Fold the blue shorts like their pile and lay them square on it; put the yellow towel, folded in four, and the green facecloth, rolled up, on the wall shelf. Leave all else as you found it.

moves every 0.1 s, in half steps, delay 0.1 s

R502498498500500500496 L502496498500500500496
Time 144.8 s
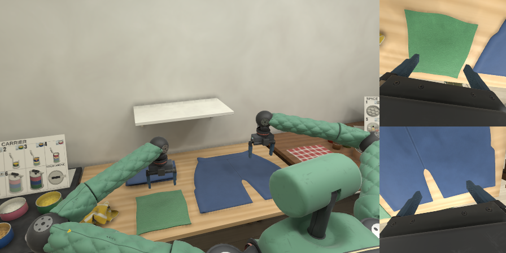C524 R594671529500600500599500517110e713634489 L463681483500600500599500517110e389646382

R501498496 L504496501502500500500
R495500493500500500493 L505496505504500501493
R486502488 L508494511510500502500
R479506480500498500497 L511492520515498504497
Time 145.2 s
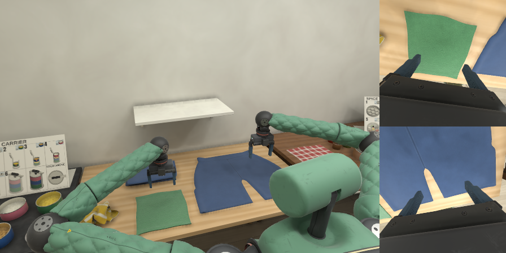C524 R593671528500600500599500517103e712634489 L464681484500600502599500517103e389646383

R470508473 L514490528519498505500
R463510468500498500496 L516488537525498506496
R457512463500498502500 L517486543530498505500
R452512460500496502497 L521484546534498505497
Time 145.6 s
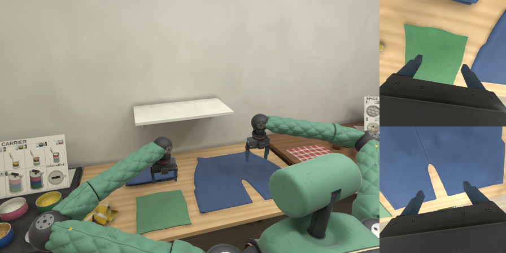C524 R586674523501600500598499518096e708634492 L466680490496598517598501519096e390646384

R448514457e456496523 L523484548535498508500
R446516455500496500496e452496525 L522486552537496508496
R444516455 L522486554539496508500
R444516455500496500496 L524484552539496508496e506498525
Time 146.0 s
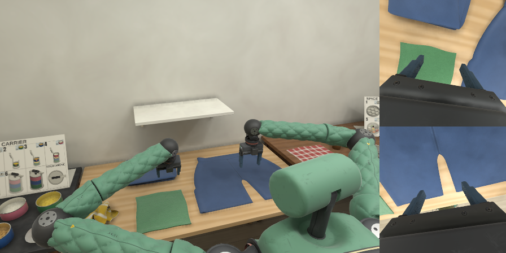C524 R575677514500600500598500521089e701633496 L470677501490591541598501521089e390645387

R446514455 L524484552537498508500e508496528
R448514457500498502497 L524484550535498508497
R452514460500498502500 L523484546535498508500
R455512463500496500497 L520484542531498507497
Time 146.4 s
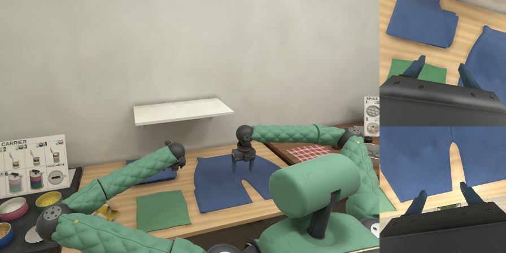C524 R562681504500600500597500523082e688633501 L475674513484574565597501523082e392645393

R461510465 L516488537528498504500
R466508470500498500496 L515490531524498504496
R475506478 L513492522518498503500
R486502486 L510492514512500504500
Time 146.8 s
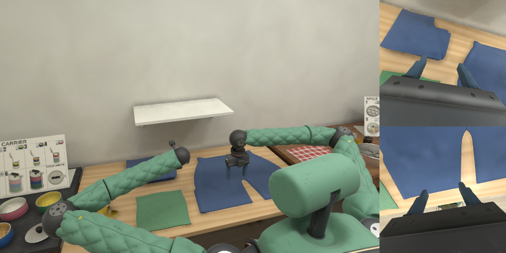C524 R556683499501600500597499525075e682633504 L477673520481563575597500525075e393646396

R493500491 L507494507
hold
hold
hold
hold
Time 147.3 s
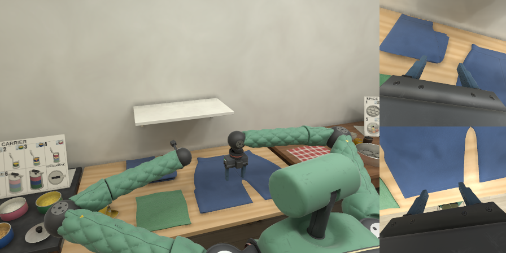C524 R554684497500600500597500525075e679633504 L478673521480560577597500525075e393647398

hold
R505496497 L502494498
R505494497 L505492497
hold
L502496498
hold
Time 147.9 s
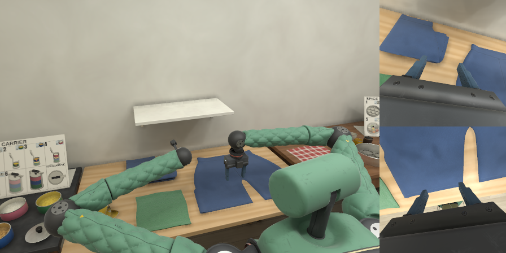C524 R554683497500600500597500525075e680633504 L478672521480560577597500525075e393647398

R500498498500500502497 L502498500500500500497
R499500496e494498501 L506500503500500500497
R495502495e487500504 L511502510498500500500
R485504490 L517506521496500499500
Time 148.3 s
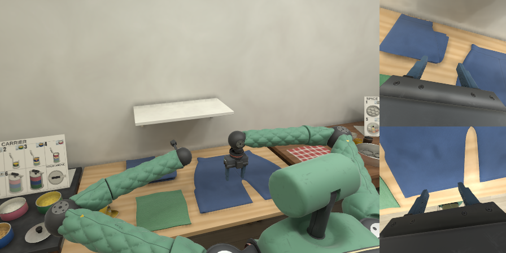C524 R554684497500600500597500525072e680632504 L479673522480560577597500525072e393647399

R478508486500500500497 L523512532494500499497
R470512483 L530520543492500499500e525494561
R465514480 L534524552490500496500e531494570
R459516477 L539526559490500496500e536498577
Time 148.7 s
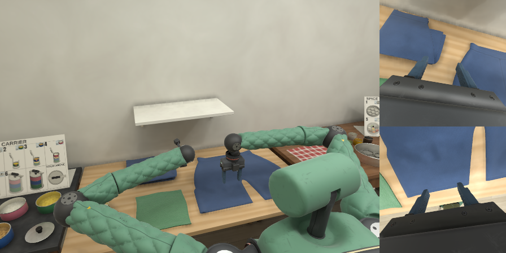C524 R547687494500600500597500524069e673633506 L484677531481565573597500525069e398645410

R453520474502498500496 L544528566488500496496e545498586
R451522474 L546530570486500498500
R450522470500500500500 L549532575486500498500
R448522470 L551536577486500498500
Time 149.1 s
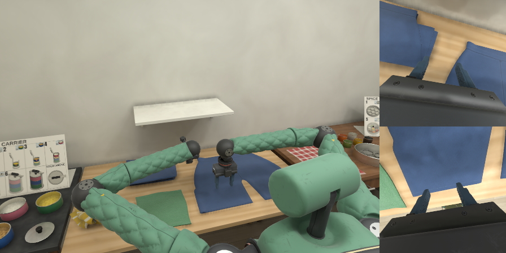C524 R537691488500600500597500525065e661634509 L493684547483572567597500525065e407644427

R446524469500500502495 L551534577486500496495
R446522471 L551534577486500496500e563510585
R446522471 L549532575486500496500e566508581
R448520471 L549532573488500498500e567514577
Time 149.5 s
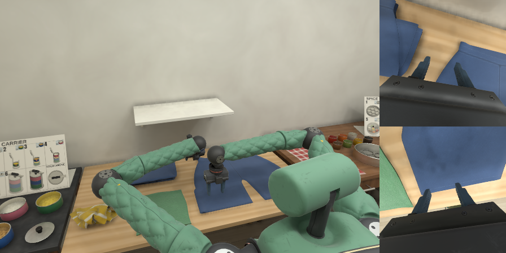C524 R526697483500600500597500525060e648636511 L502692563485579559597500525060e419645444

R452522472500500500496 L546532568488500498496e566518571
R457518475 L543528563488500498500
R461516478 L538522557490500496500
R469512481 L531518545492500497500
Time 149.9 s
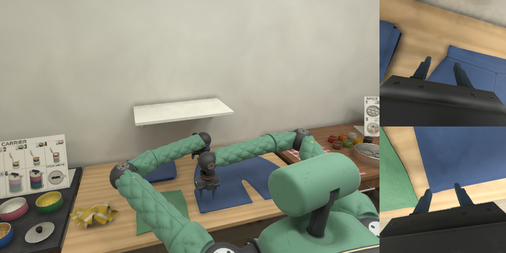C524 R517701478500600500597500525056e639637511 L510698576486584552597500525056e429647455

R472510483500500500496e465510501 L526516539494500499496
R481504489 L518510525496500499500
R489502492 L514504514
R497500495 L507498507
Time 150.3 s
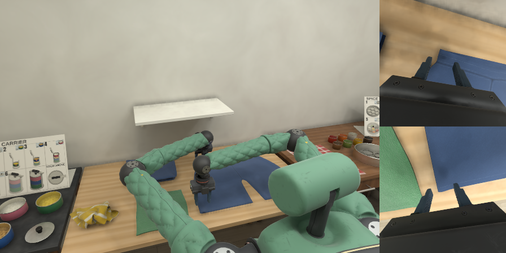C524 R512703475501600500597500525052e632638511 L514702583487586549597500525052e436649462

L504496501500500500500
hold
hold
R502500498 L502500500
R502502498 L502504500
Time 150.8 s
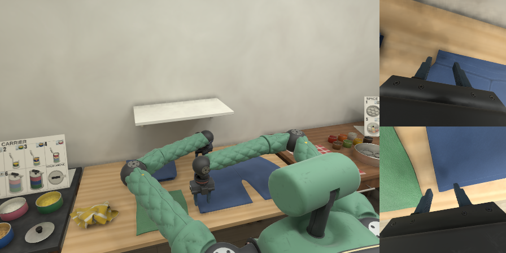C524 R511704475500600500597500525052e631638511 L515702584488587549597500525052e437649463

R502508498 L502510500
R502512498 L502512500
R502516498 L502516500e511514510
R502518498 L502520500e509512507
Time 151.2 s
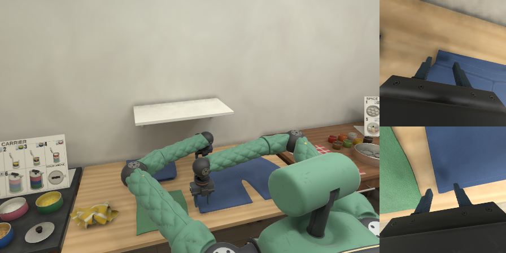C524 R512707475500600500597500525052e631640511 L515705584487587548597500525052e438651463

R504520499 L504520501
R504522499 L504520501
R502518498 L502518500
R502516498 L502516500
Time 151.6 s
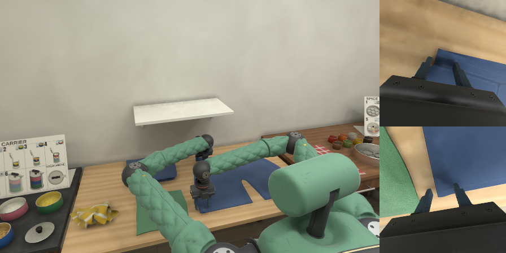C524 R512711475500600500597500525052e631642512 L515710585488587548597500525052e438652463

R502510498 L502510500
R502506498 L502504500
hold
hold
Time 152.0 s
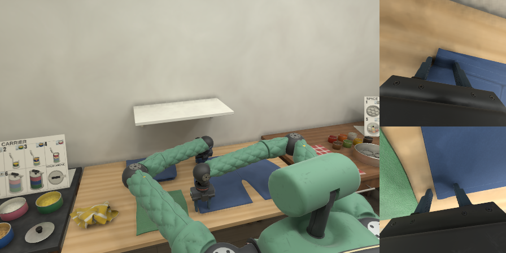C524 R512713475500600500597500525052e631644512 L515712585488586549597500525052e438653464

hold
R506498501500500502491 L506502501500500502491
R510498502500500502483 L508502501500500502483
R512498502 L512502502
R510500500500500500477 L508502501500500500490
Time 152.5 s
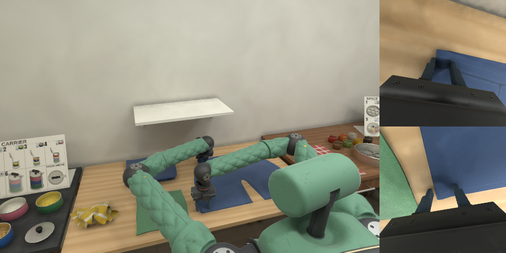C524 R513713476500600500597500525035e633644512 L516712585488586549597500525035e439654464

R508500499 L510502502
R508502499500500500490 L508502499500500502492
R510500500 L512502502
R512500500500500500493 L512502502500500502492
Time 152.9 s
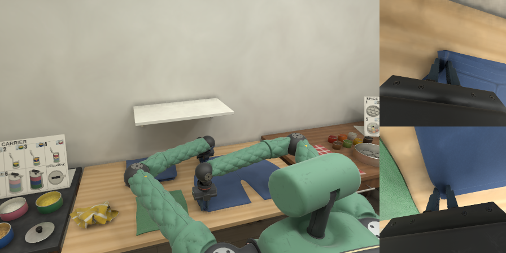C524 R514713476500600500597500525016e634644512 L517712586487586549597500525017e440654465

R512500500 L512504502
R510502500500500500495 L512504500500500500495
R510502500500500500495 L512504500500500500495
R510502500 L510504502
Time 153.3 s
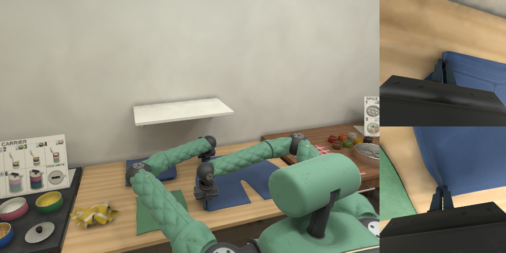C524 R516713477500600500597500525005e636644512 L519712586487586549597500525005e441654466

Re506504501 L508504501
hold
R503502496500500500490 L502504498498500500490
L502504498
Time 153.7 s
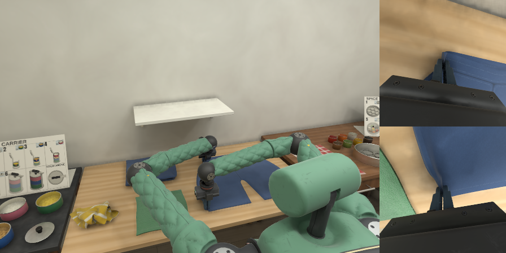C524 R517713477500600500597500525004e637643512 L520712586487586549597500525005e442654467

hold
hold
R502496498 L502500498
R504490499 L502496498500500500500
R504480499500500502500 L504492501502500502500
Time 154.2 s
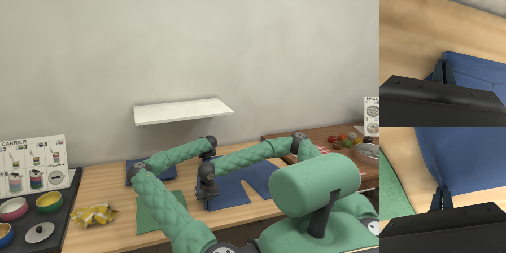C524 R517713477500600500597500525004e637643512 L520712586487587548597500525005e442654467

R505470497499500504500 L504484501
R507462497 L506476499503500505500e513490508
R511456498497500504500 L506470499505500505500
R514448500497500506500 L510466500505500505500
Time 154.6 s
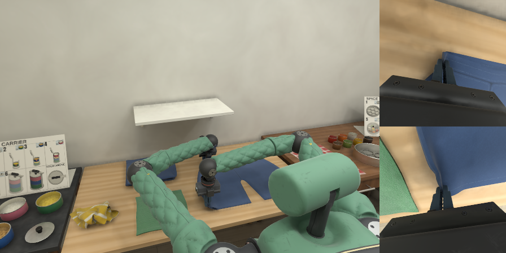C524 R518706477498600500597502525004e640640512 L521708587485585550597502525004e443650467

R520444503499500506500 L512468500503500507500
R528440504499500506500 L518466503505500507500
R536436506499500506500 L522462503505500507500
R545434509497500506500e562482492 L526460504505502507500
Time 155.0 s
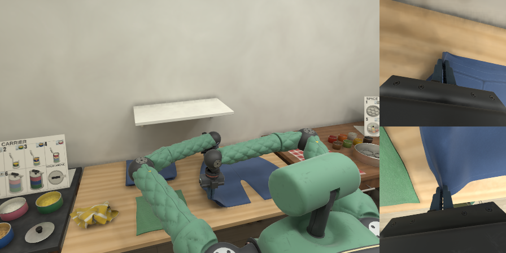C524 R522696478494600499597506525004e645637511 L523703587482583552597505525004e445648468

R549438510497500506500 L528462504505502509500
R557438511499500508500 L531464507505500509500e539486522
R565440512499500508500 L537464508505500507500e545482525
R570446515499500506500 L541466509505500507500
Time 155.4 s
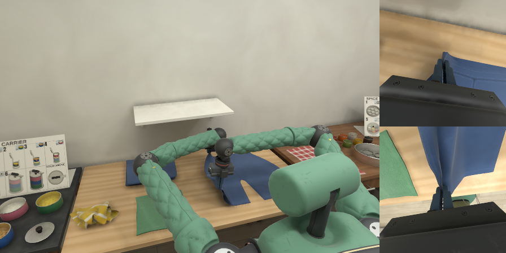C524 R535682481488599498596512525004e664632508 L530694589477580555596510525004e451642471

R574450516497500506500 L543470509505500507500
R580454517497498506500 L545472509503500509500
R584456519499500506500 L547474509503502509500
R588462520499500506500 L549476510503502507500
